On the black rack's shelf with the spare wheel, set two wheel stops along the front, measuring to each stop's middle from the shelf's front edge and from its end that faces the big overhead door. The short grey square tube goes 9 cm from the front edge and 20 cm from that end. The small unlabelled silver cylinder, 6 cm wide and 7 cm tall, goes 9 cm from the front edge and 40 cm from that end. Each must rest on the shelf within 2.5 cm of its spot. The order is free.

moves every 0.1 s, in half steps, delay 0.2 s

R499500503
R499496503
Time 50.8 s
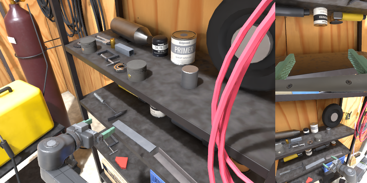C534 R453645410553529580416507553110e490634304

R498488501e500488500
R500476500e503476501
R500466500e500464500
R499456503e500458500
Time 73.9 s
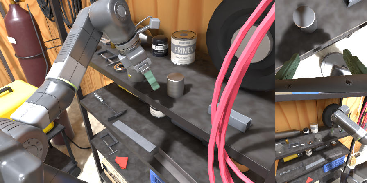C534 R503587395539591512529500404090e434573319

hold
hold
hold
hold
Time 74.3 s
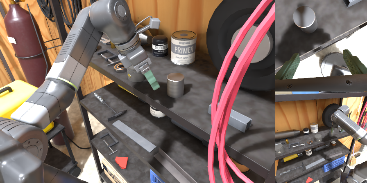C534 R503587395539591512529500404090e434572319

hold
hold
hold
hold
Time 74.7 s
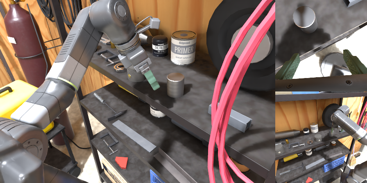C534 R503587395539591512529500404090e434572319

done
